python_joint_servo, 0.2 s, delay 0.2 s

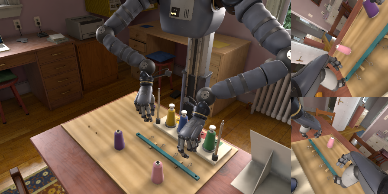R joints 53 20 -101 101 13 -57 90, 419 69 150, -7 21 -98, 94 33 0, 30, tips 15 24 124, 24 70 125, 6 70 125, -10 40 66, -21 39 59. L joints 32 57 -77 105 2 -52 59, 461 302 114, 8 31 -95, -96 26 0, 32, tips 15 -25 124, 23 -72 125, 6 -72 125, -10 -40 65, -21 -39 59. Torso joints 875. Base. Camera 1048 582 746, -65 -56 -52, -65 76 -1
right.servo_j([0.931, 0.342, -1.769, 1.755, 0.228, -0.995, 1.577])
right.gripper.move(0.030)
right.move_thumb(0.015, 0.024, 0.124)
right.move_index(0.024, 0.070, 0.125)
right.move_middle(0.006, 0.070, 0.125)
right.move_ring(-0.010, 0.040, 0.066)
right.move_little(-0.021, 0.039, 0.059)
left.servo_j([0.553, 1.002, -1.350, 1.824, 0.029, -0.903, 1.023])
left.gripper.move(0.032)
left.move_thumb(0.015, -0.025, 0.124)
left.move_index(0.023, -0.072, 0.125)
left.move_middle(0.006, -0.072, 0.125)
left.move_ring(-0.010, -0.040, 0.065)
left.move_little(-0.021, -0.039, 0.059)
torso.move(0.875)
base.move(0.000, 0.000, 0.000)

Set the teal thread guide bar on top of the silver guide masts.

right.servo_j([0.771, 0.398, -1.669, 1.650, 0.051, -0.954, 1.806])
right.gripper.move(0.029)
right.move_thumb(0.015, 0.025, 0.124)
right.move_index(0.023, 0.069, 0.125)
left.servo_j([0.504, 0.816, -1.329, 1.585, -0.091, -1.001, 1.110])
left.gripper.move(0.023)
left.move_thumb(0.015, -0.028, 0.123)
left.move_index(0.024, -0.068, 0.125)
left.move_middle(0.006, -0.069, 0.124)
left.move_ring(-0.010, -0.040, 0.066)
